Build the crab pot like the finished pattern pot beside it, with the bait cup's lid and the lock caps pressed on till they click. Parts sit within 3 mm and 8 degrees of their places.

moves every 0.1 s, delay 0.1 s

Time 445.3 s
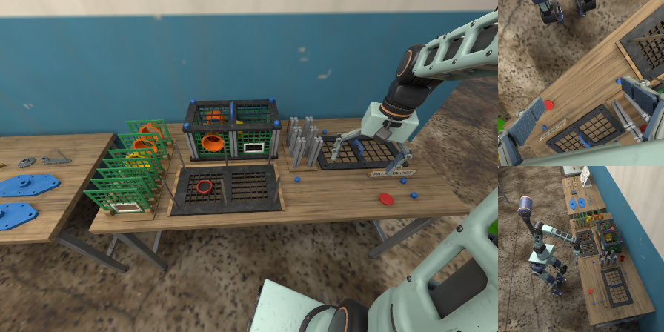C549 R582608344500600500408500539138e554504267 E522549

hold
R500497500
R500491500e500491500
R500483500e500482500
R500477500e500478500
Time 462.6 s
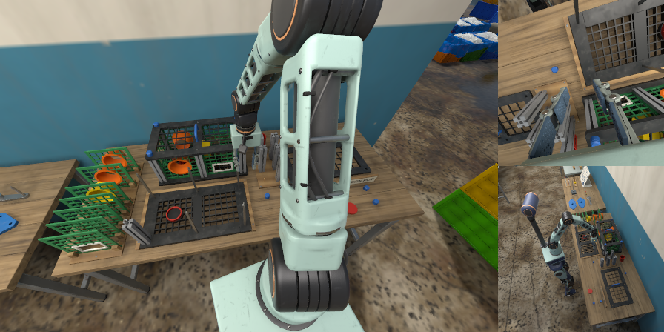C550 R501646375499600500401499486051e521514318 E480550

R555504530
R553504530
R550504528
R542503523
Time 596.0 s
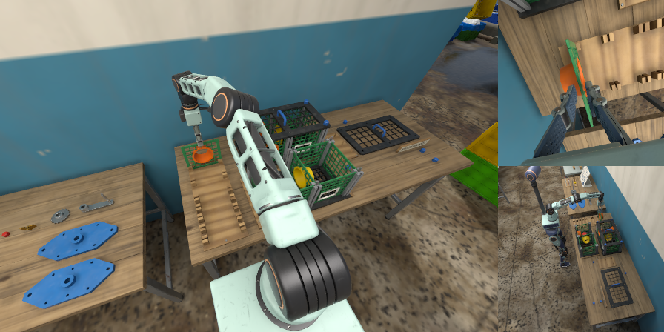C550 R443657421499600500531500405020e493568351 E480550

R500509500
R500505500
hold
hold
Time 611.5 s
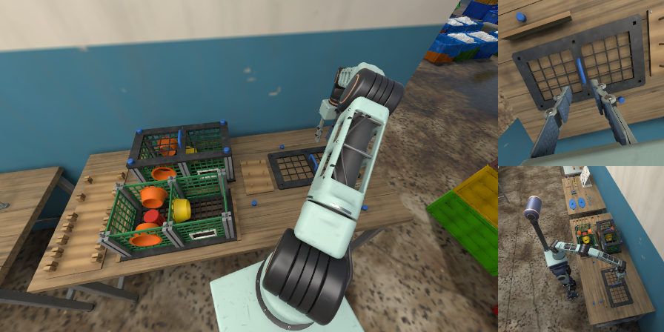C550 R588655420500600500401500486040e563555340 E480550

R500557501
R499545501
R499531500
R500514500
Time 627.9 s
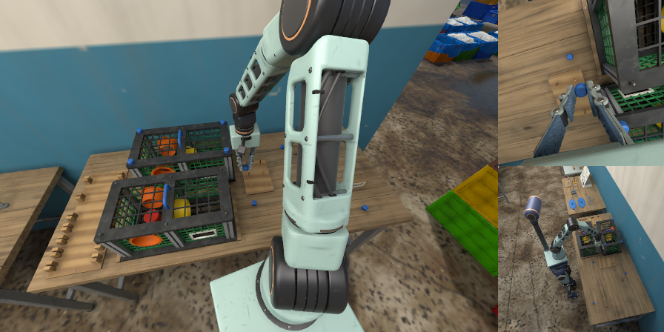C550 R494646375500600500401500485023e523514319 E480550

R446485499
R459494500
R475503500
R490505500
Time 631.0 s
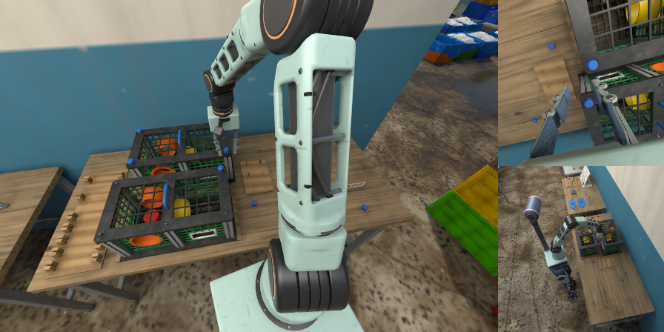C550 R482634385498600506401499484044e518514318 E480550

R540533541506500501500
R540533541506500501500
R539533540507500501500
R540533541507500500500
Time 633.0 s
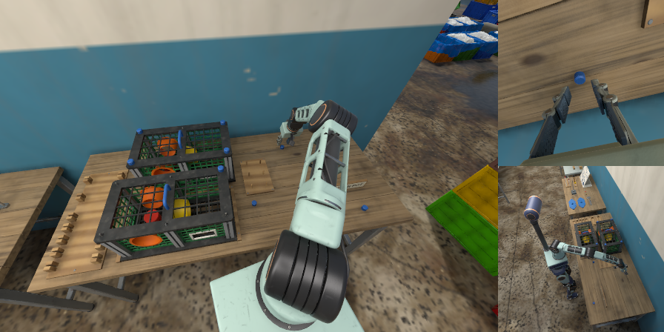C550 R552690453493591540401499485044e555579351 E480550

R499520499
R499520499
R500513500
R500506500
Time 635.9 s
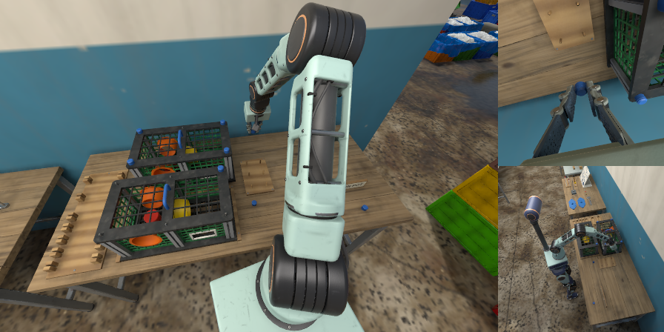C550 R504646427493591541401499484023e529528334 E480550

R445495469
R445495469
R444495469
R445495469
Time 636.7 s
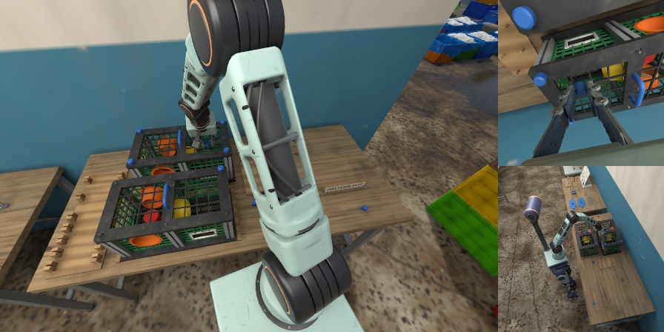C550 R454641400493591540401499484023e496518318 E480550

R444495469
R444495469
R445495469
R443495468
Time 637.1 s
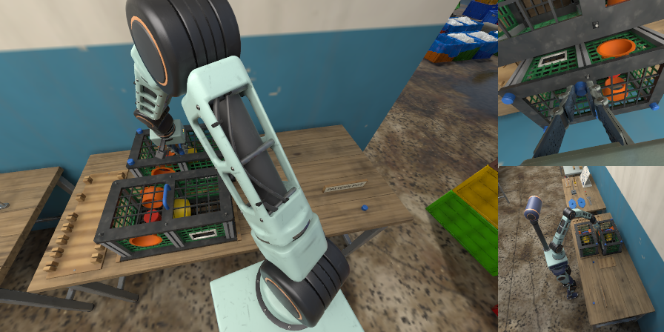C550 R429639387493591540401500484023e483519310 E480550

R444495468
R444495469
R445494470
R444495469
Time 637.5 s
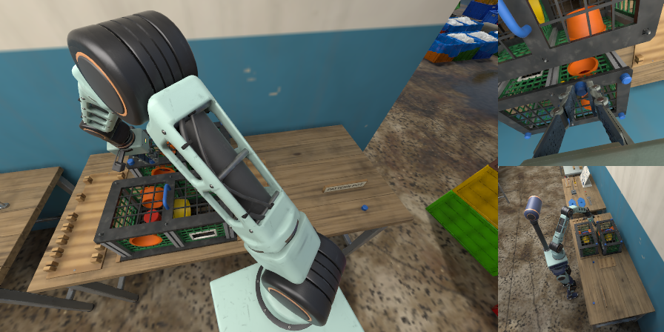C550 R404636373494592540401500485023e471523304 E480550

R445496469
R447501470
R452507473
R468516482
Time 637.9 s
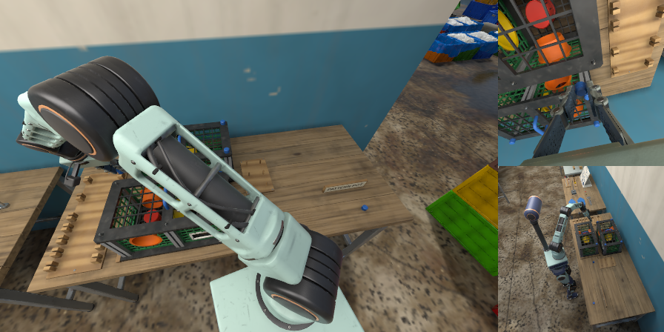C550 R380636360494592540401500485023e458532299 E480550

R485522492
R496515499
R500505500
hold
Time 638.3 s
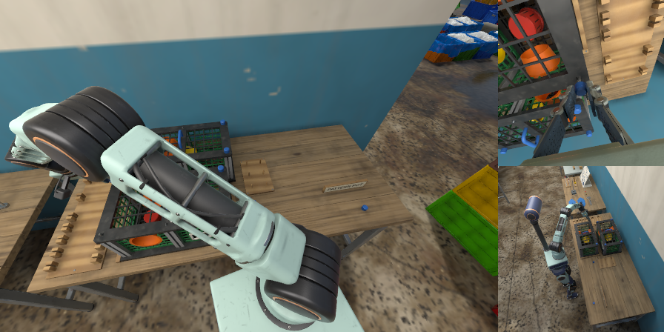C550 R374642357493591540401499484023e452540298 E480550

hold
R501504501e501502504
R501509501
R501511500
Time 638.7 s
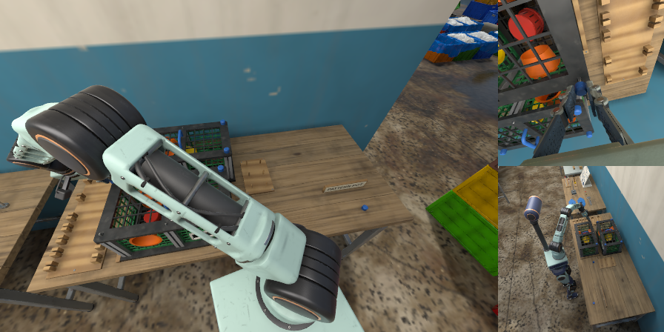C550 R374643357493592540401499484023e452540298 E480550

R500509500
R500509500
R500509500
hold
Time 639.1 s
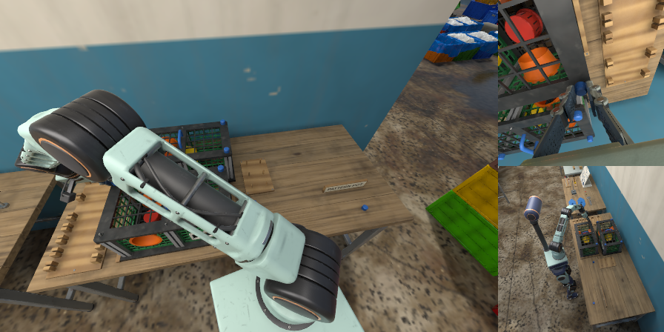C550 R374648357493592540401499484023e451542299 E480550

R501502500
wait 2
R500501500
R500500500500500500511
hold
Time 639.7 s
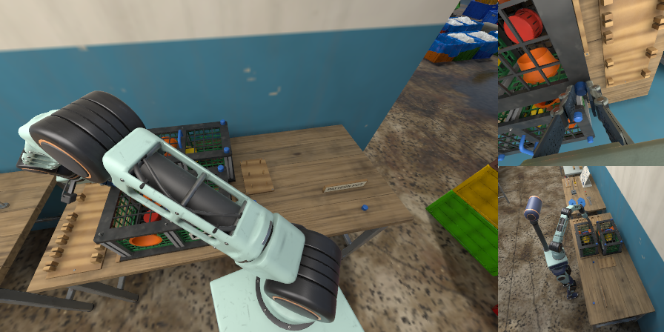C550 R374648357493591540401499484023e451542299 E480550

hold
hold
R500499500
R500494501
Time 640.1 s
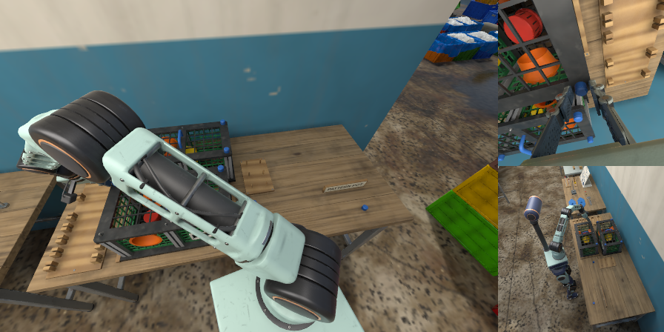C550 R374648357493591540401499484034e451542299 E480550

R500490503
R499489503
R499490503
R499493502
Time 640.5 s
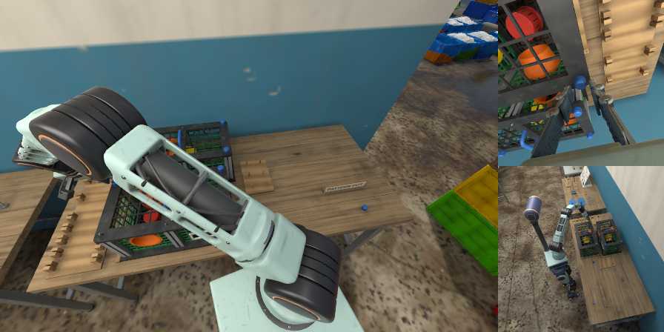C550 R374644358493591540401499484034e452541299 E480550

hold
hold
R500500500500500499466
hold
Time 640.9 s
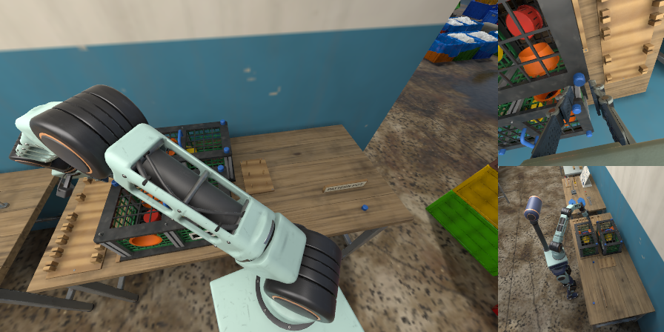C550 R374643358493591540401499484034e452541299 E480550

hold
hold
hold
hold
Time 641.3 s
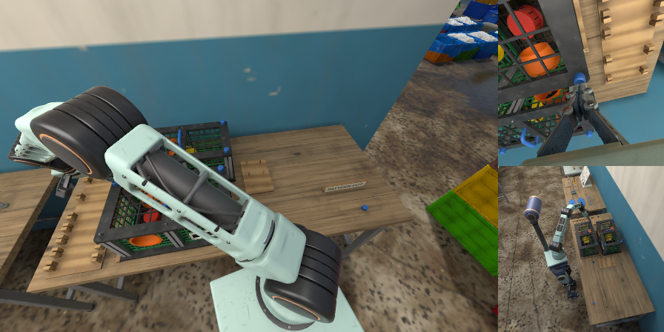C550 R374643358493592540401500484000e452541299 E480550

R500502500
R500506500
R500511500
R501513499
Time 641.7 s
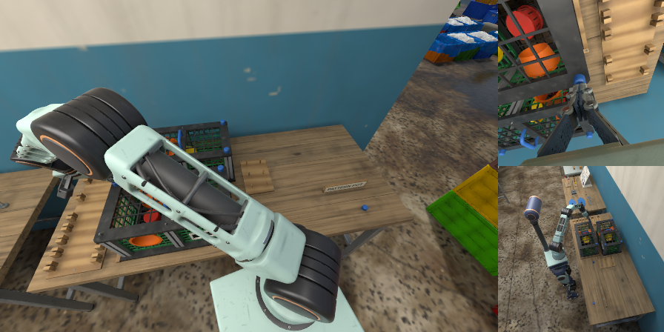C550 R374644358493591540401500484000e451542299 E480550

R501517499
R501521500
R502526500
R502527500
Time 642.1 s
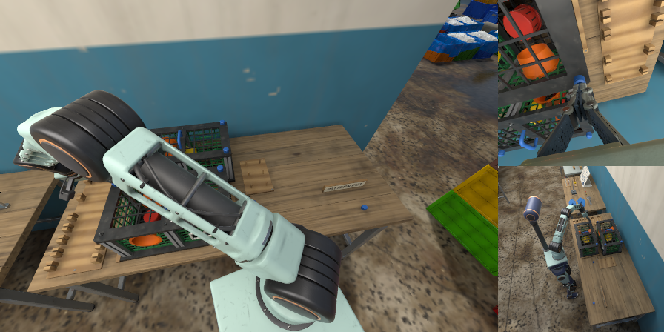C550 R373645359492591541401498484000e449542300 E480550

hold
hold
R502512500
R505499500498500498538
R522487501496500498500
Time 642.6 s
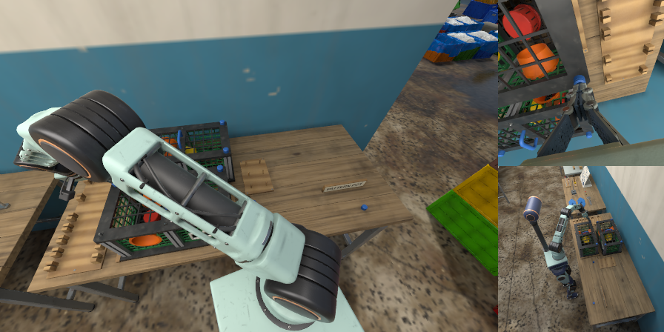C550 R373645358492591541401498484000e450542299 E480550

R541479502495500499500
R556481504494500499500
R564491504493500499500
R565496504492500498500
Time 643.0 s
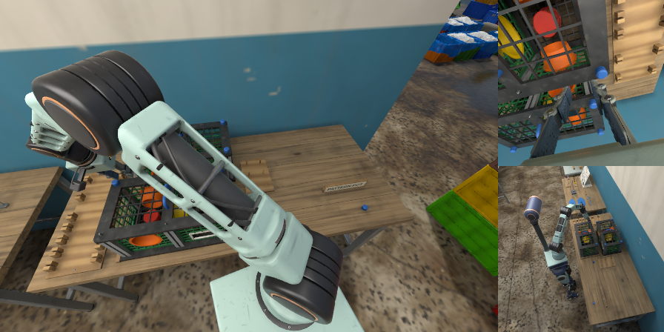C550 R390638359494594535401499484044e462529300 E480550

R565496503492501498500
R566496503492501498500
R566495503492500498500
R566495504492500498500
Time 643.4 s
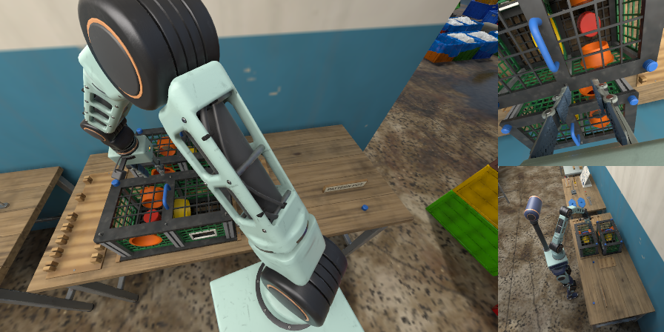C550 R418636359495597525401499484044e480517303 E480550

R564496504492500498500
R566497504492500497500
R565498504492500497500
R566502504492501498500
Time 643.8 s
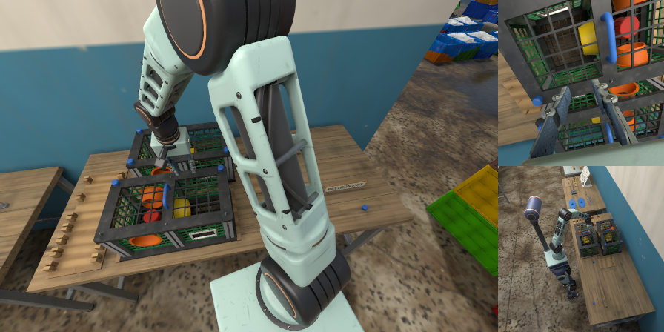C550 R447635360497599514401499484044e497509303 E480550

R564507504492501498500e527496507
R562513503493500498500
R560521503493500498500
R554529503494500498500
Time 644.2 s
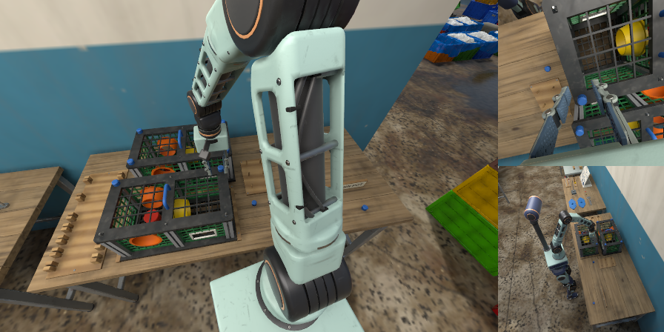C550 R475638362499600502401499485044e509508305 E480550

R549537503494500498500
R540542503495500498500
R532546502497500499500
R525550502498500499500
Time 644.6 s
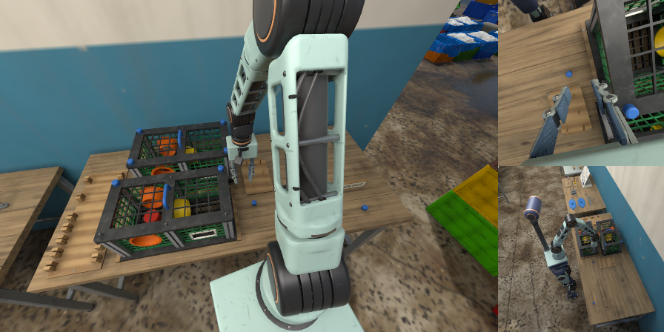C550 R497653362500600493401499484044e515514317 E480550

R518551501
R512553501499500499500
R508552501
R504544500
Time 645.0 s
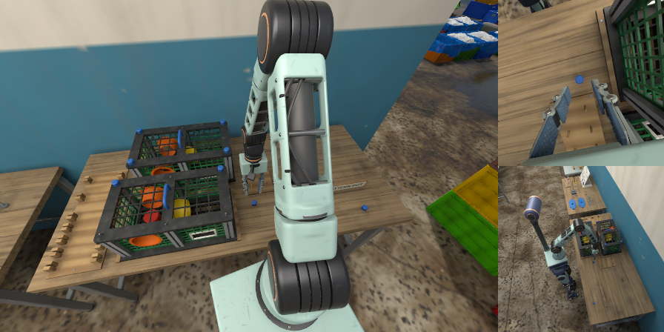C550 R505676363501599490401499485044e516527333 E480550

R502531500
R501516500
R500504500
hold
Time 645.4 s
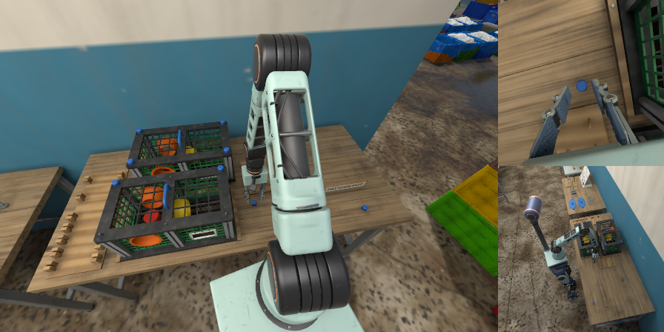C550 R507691363501599490401500485044e515538342 E480550

hold
R500510500500500500494
R500520500
R500520500
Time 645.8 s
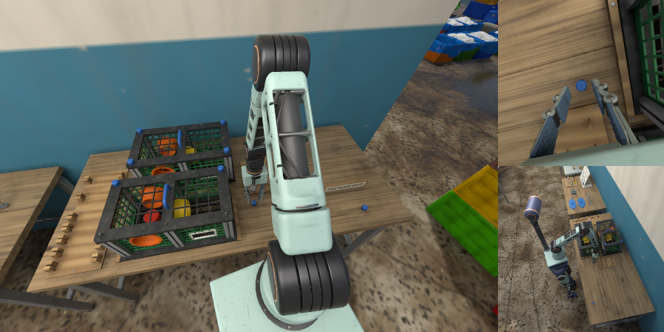C550 R507692363501600490401500485042e514539343 E480550

R500513500
R500506500
hold
hold
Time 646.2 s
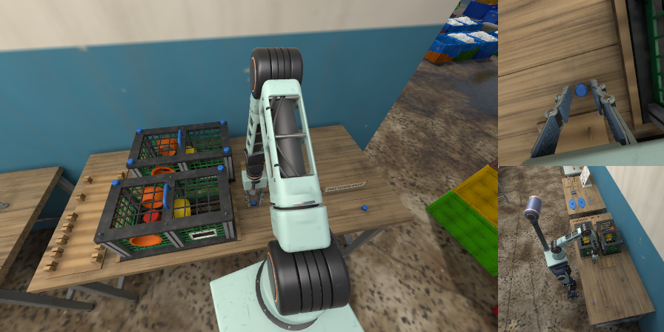C550 R507698363501599490401500485038e513545346 E480550

R500500499500500500471
hold
R500500500
hold
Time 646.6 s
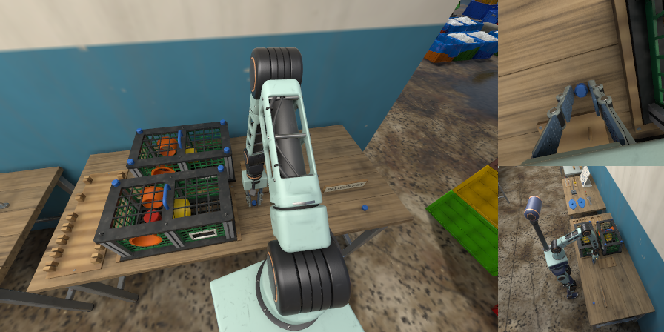C550 R507698363501599490401500485026e513544346 E480550

hold
hold
hold
hold
R500488500
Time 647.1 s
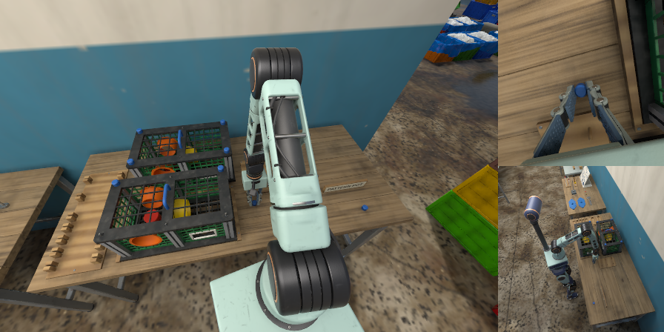C550 R507698363501599490401500485022e513544346 E480550

R500474500
R500459499
R499450498
R496446495
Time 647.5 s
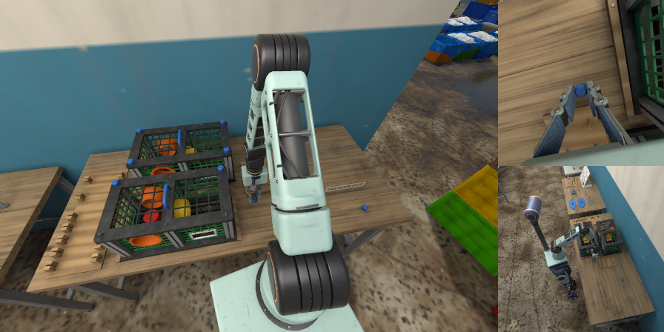C550 R507688363501600490401500484022e515536340 E480550

R492445489
R487447481
R482452475
R478459468
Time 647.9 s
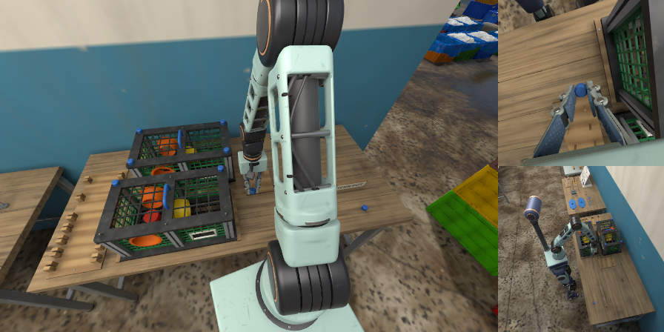C550 R503664358501600491401500485022e515518323 E480550

R475463463
R472469460
R470473457
R471477458
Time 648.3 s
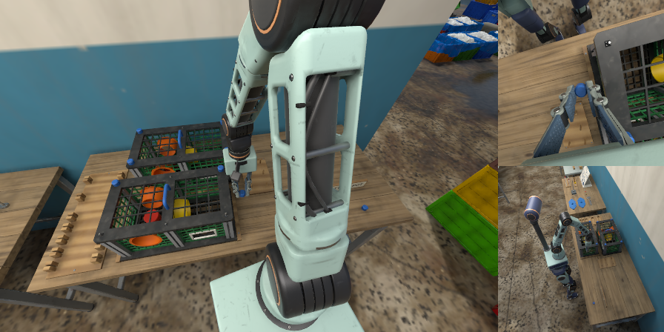C550 R492647343502600491401500484022e513506303 E480550

R474481461
R482496473
R490510486
R495512495
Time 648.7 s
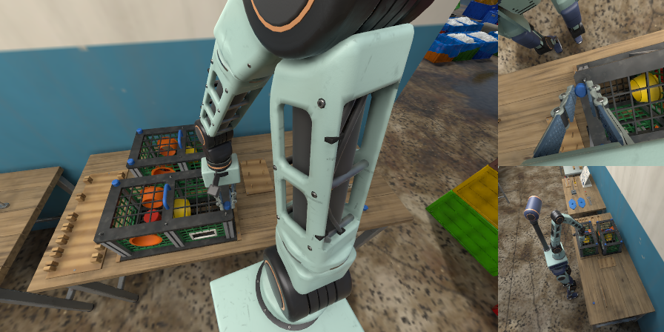C550 R482640328502600491401501484022e512502290 E480550

hold
hold
hold
R500504500
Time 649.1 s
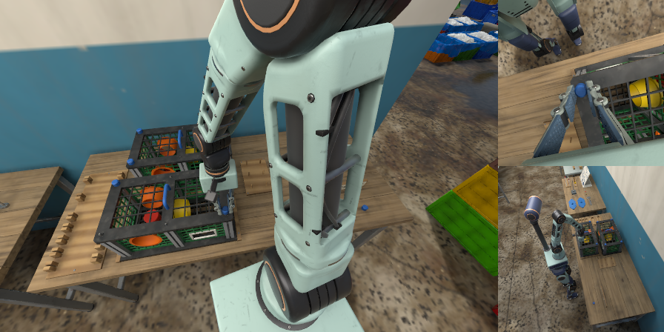C550 R480643326501599490401500484022e511502292 E480550

R500509500500500501500
R500510500
R500509501
R500508500
